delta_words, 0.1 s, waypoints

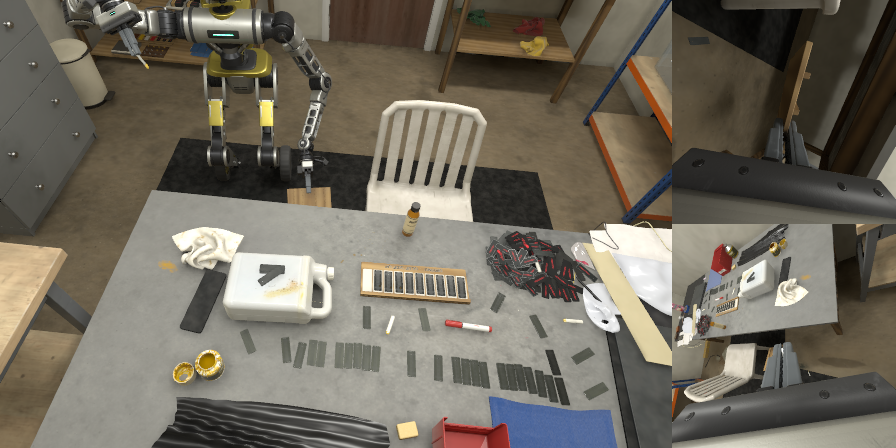R -573 714 1141, 40 70 -60, -91 39 -15, 1. L -59 1377 1179, 9 46 -88, 5 -89 -46, 5. Base. Camera 1848, 4 81 59, 100 -4 0

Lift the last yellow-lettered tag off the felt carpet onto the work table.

R right 0 close 1 L left 5 up 47 away 10 tipnear 5 tipright 1 close 5 B500500500
